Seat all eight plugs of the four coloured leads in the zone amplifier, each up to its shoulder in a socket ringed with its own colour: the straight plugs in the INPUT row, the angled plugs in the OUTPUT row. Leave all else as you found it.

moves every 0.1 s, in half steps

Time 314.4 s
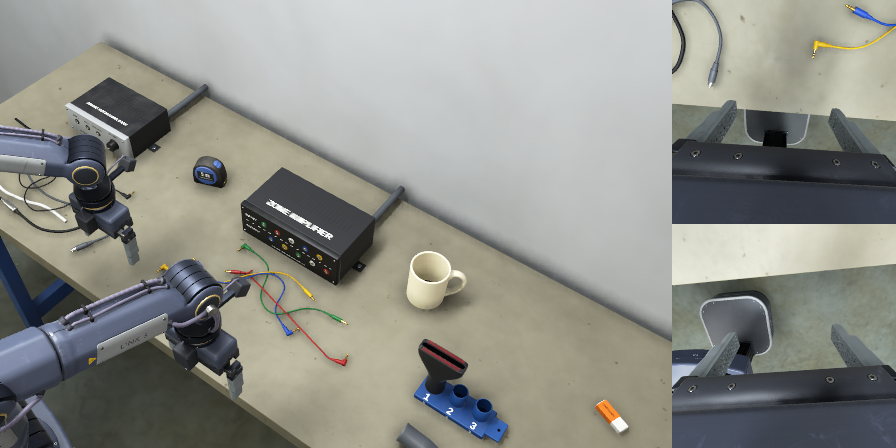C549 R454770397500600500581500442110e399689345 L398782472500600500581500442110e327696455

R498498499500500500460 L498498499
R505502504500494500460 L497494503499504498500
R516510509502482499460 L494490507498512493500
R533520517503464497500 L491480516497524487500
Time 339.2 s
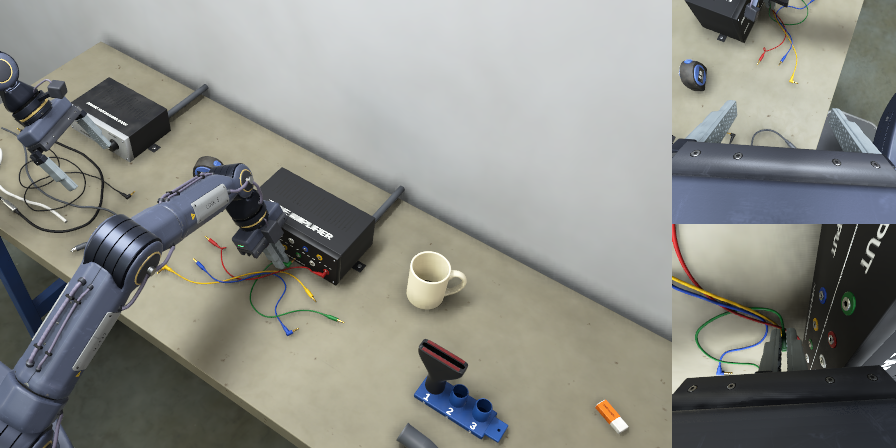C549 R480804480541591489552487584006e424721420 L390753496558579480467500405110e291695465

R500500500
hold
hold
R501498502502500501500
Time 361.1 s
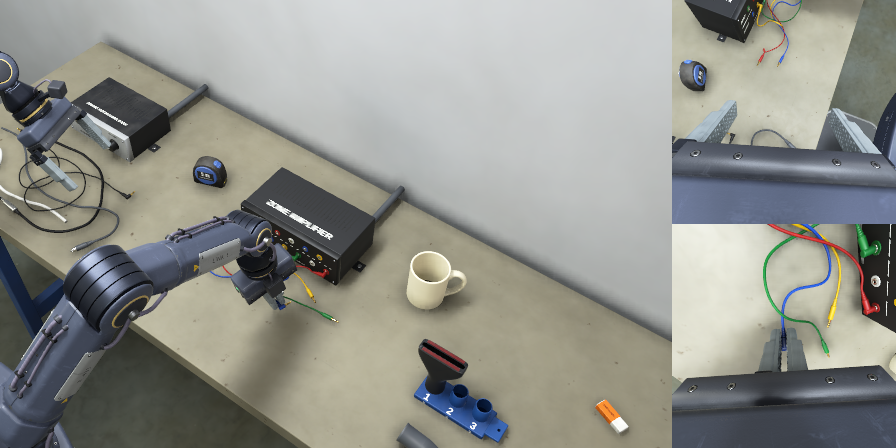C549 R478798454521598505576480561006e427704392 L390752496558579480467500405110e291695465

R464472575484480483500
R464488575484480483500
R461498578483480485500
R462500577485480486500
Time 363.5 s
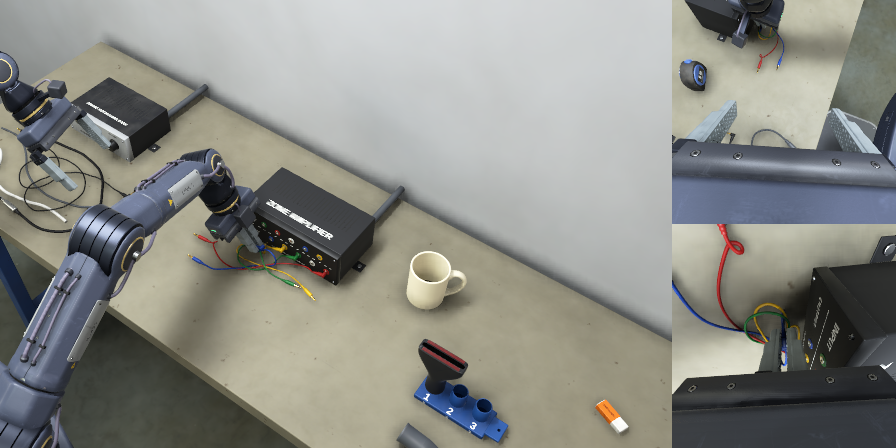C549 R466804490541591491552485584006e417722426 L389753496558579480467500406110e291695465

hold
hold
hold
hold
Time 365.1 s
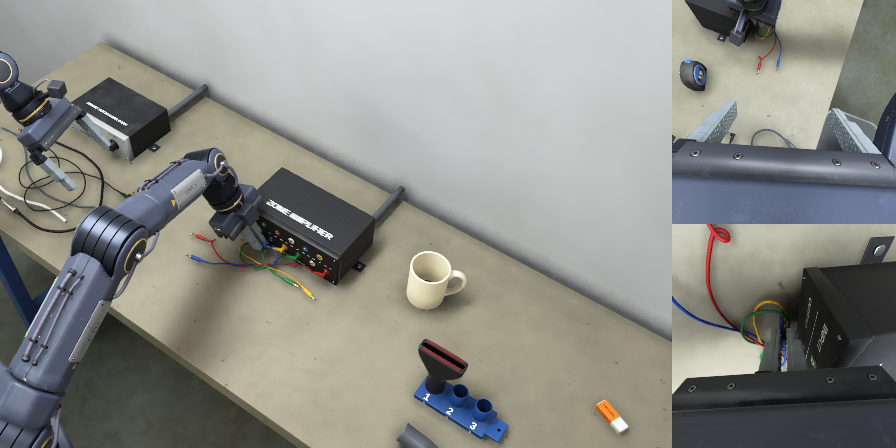C549 R468804492541591494550483585006e417723427 L389753496558579480467500406110e291695465

R506498508502498501500
R506498508502498499500
hold
hold
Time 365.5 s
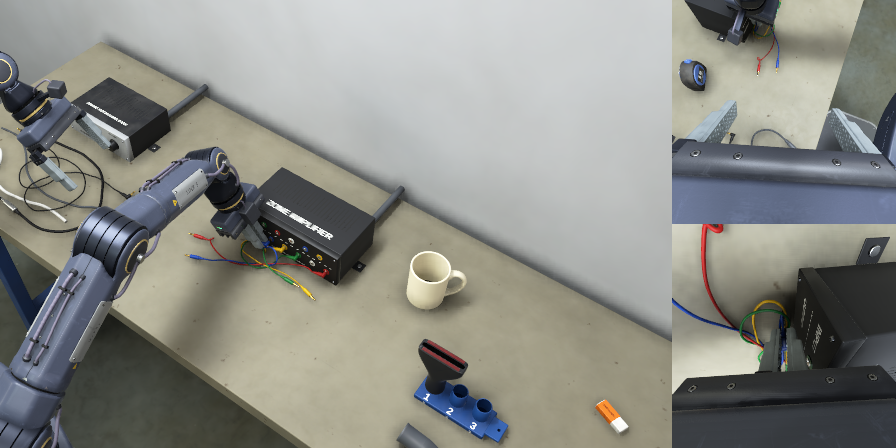C549 R469804493541591494550483585006e418724427 L389753496558579480467500406110e291695465

hold
hold
R500498500500500500500
R499498498499502502510
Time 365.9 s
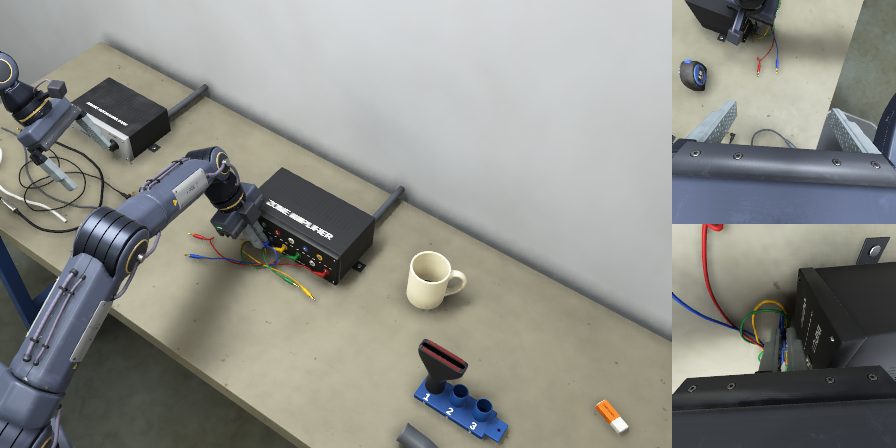C549 R469804493541591493550484585006e418725428 L389753496558579480467500405110e291695465

R499498498499502502506
hold
hold
hold
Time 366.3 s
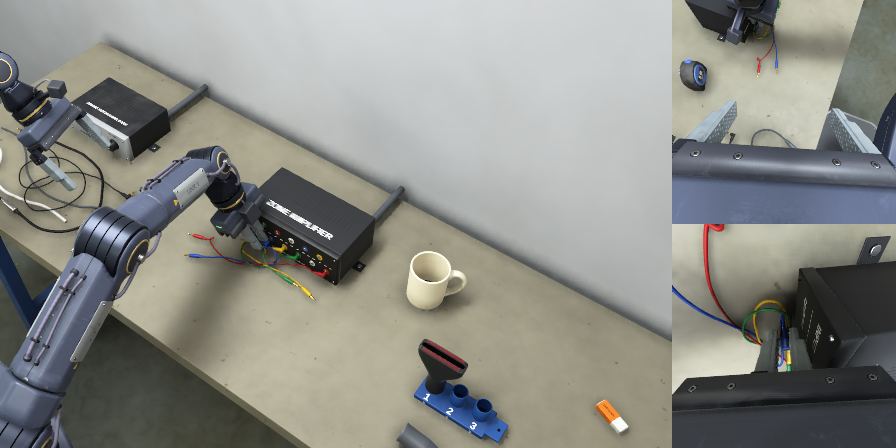C549 R468804493540591493551484585012e418725428 L389753496558579480467500405110e291695465

hold
R499498498
R493490496
R490482493
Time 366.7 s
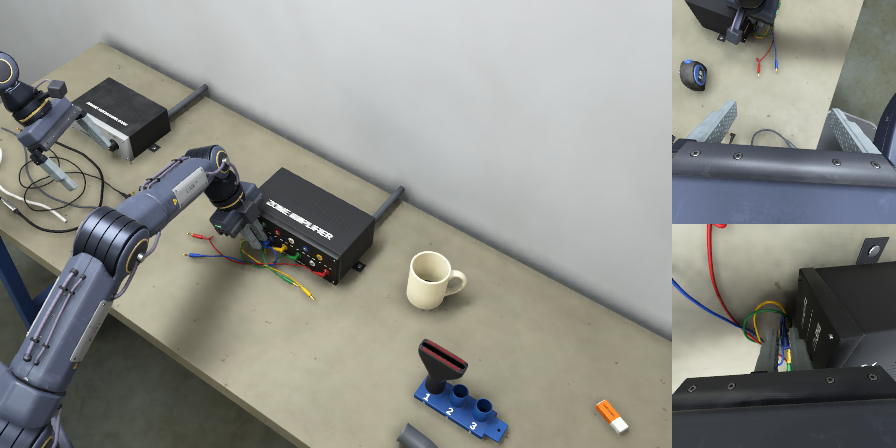C549 R468803493540591493551484585012e418724427 L390753496558579480467500406110e291695465

R488484482
R492492471500500500488
R500502471
R506510479
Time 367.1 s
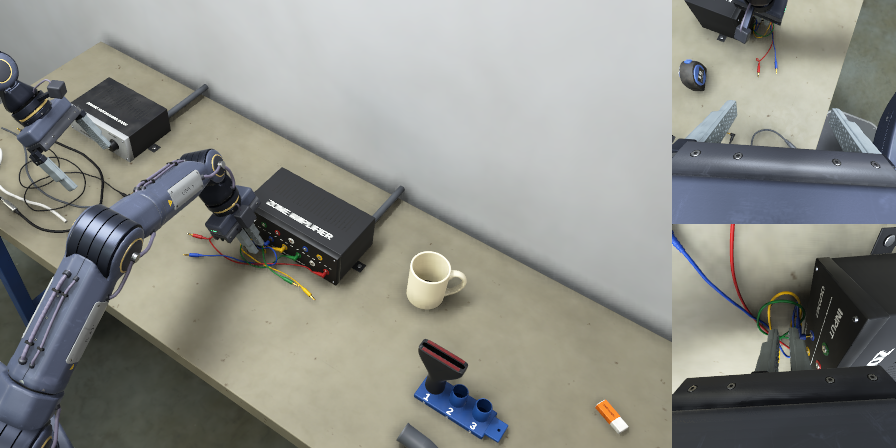C549 R467802488540591493551484585004e417719424 L389753496558579480467500406110e291695465

R509508490
R510500503
R508498508
R507498510
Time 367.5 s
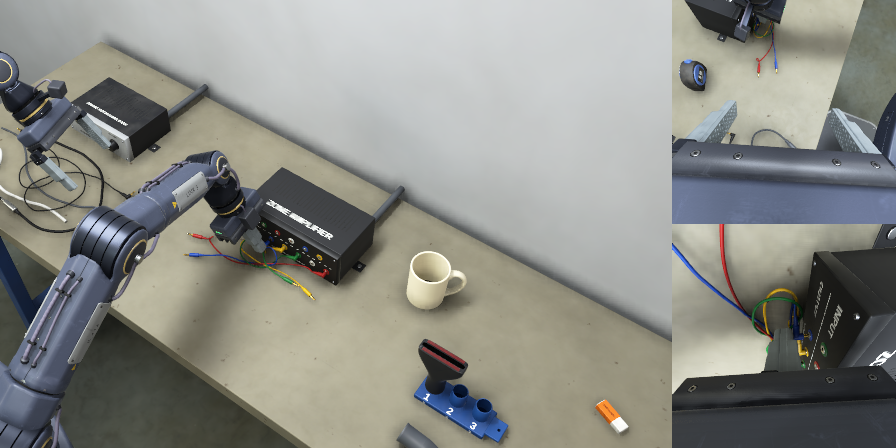C549 R469803489540591492551485585000e418721424 L390753496558579480467500405110e291695465

R507498510
R509496511
R511496513
R511496513
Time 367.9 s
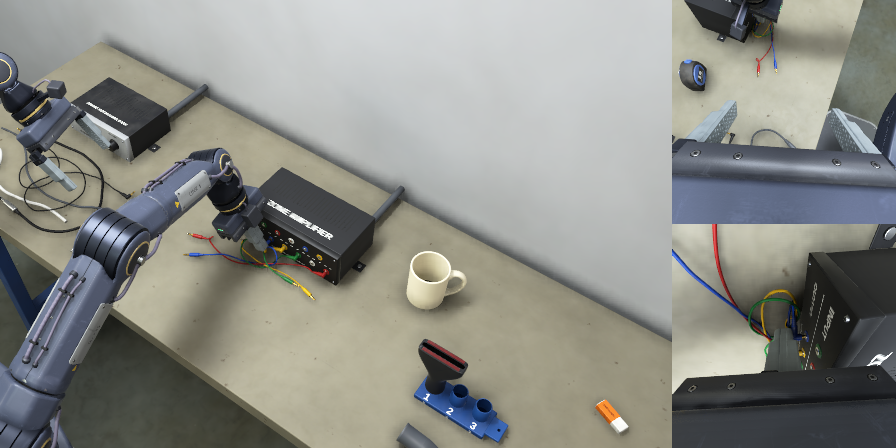C549 R470803490539592491552486585000e419723426 L389752496558579480467500406110e291695465

hold
hold
hold
R502498501
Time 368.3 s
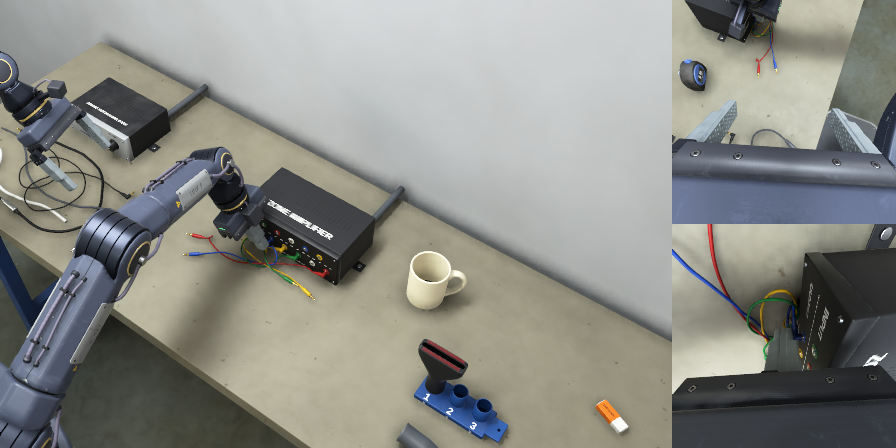C549 R470803490539592491551486585000e419724426 L389753496558579480467500405110e291695465

R497496495505498497518
R488492482
R479484471
R478478469
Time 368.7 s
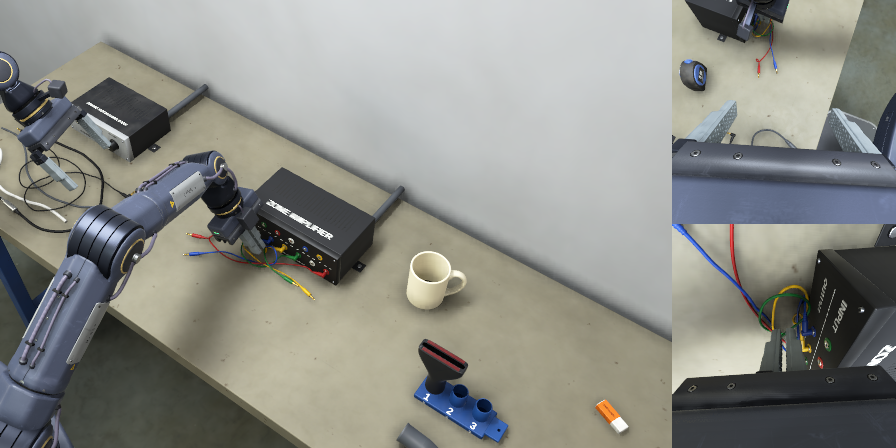C549 R467801486540591493551484585012e418719423 L390753496558579480467500406110e291695465

R482478476
R492488485
hold
hold
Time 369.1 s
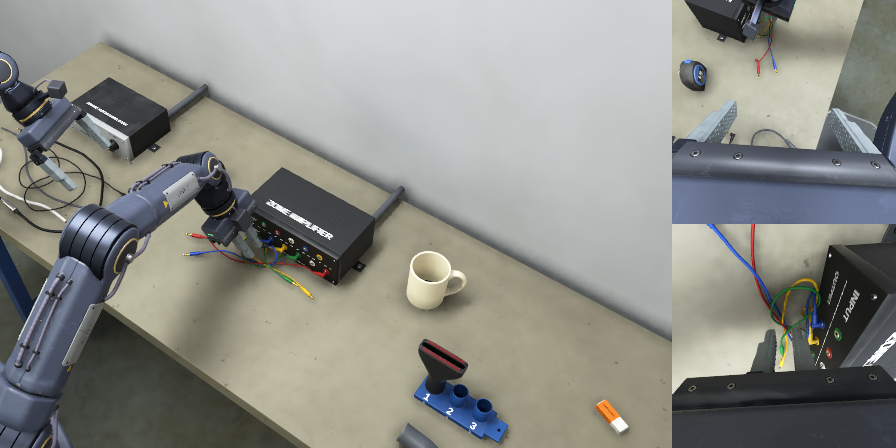C549 R466799484540591493551484585018e416715420 L390753496558579480467500406110e291695465

R499498498
hold
hold
hold
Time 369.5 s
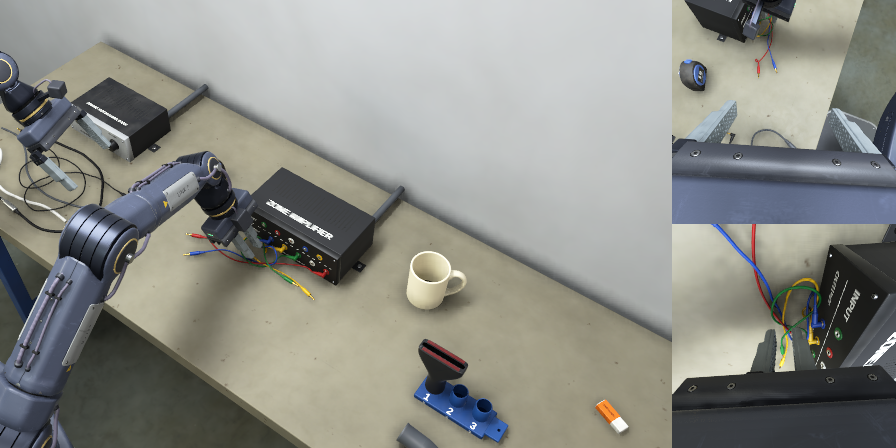C549 R465799484540591493551484585018e416715420 L389753496558579480467500406110e291695465

hold
hold
hold
hold
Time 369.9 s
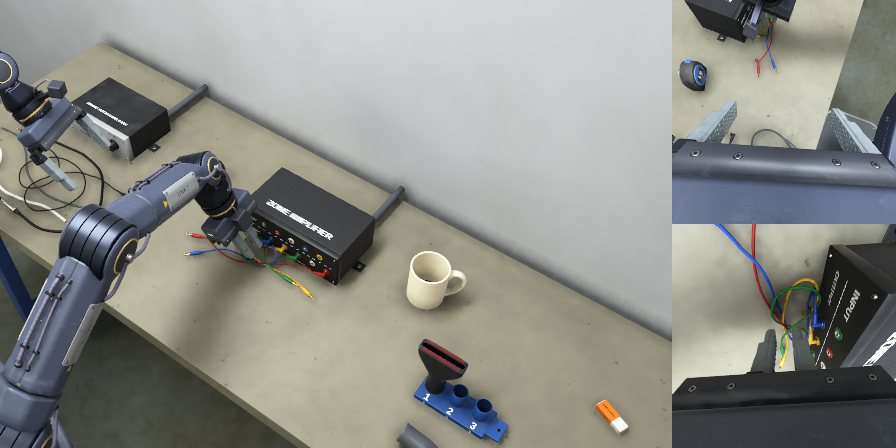C549 R465799484540591493551484585018e416715420 L389753496558579480467500406110e291695465

hold
hold
hold
hold
